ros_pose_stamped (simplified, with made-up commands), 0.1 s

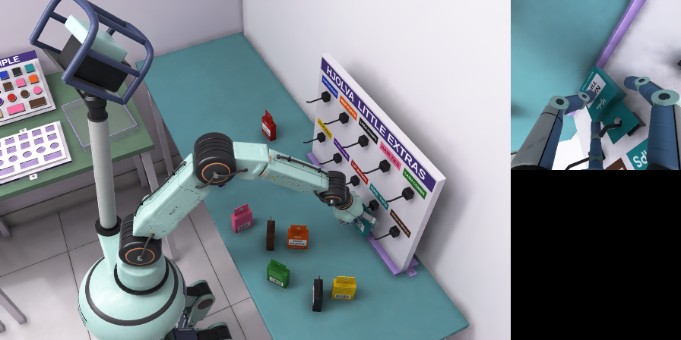R 601 -159 938, 46 0 -89, 89 1 46, 63, tips 0 -10 147, 47 28 147, -47 27 147. Base. Camera -35 -839 2231, 26 59 -76, 91 -42 -2
pose: {position: {x: 0.6010, y: -0.1588, z: 0.9382}, orientation: {x: 0.684, y: 0.690, z: 0.168, w: 0.166}}
gripper: {position: 0.0635}
thumb: {thumb_x: 0.0000, thumb_y: -0.0099, thumb_z: 0.1465}
index: {index_x: 0.0474, index_y: 0.0275, index_z: 0.1469}
middle: {middle_x: -0.0473, middle_y: 0.0271, middle_z: 0.1467}
base: {forward: 0.0000, left: 0.0000, turn_left: 0.000}

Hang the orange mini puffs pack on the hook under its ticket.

pose: {position: {x: 0.5974, y: -0.1588, z: 0.9423}, orientation: {x: 0.684, y: 0.690, z: 0.168, w: 0.166}}
gripper: {position: 0.0637}
index: {index_x: 0.0469, index_y: 0.0274, index_z: 0.1469}
middle: {middle_x: -0.0470, middle_y: 0.0265, middle_z: 0.1471}
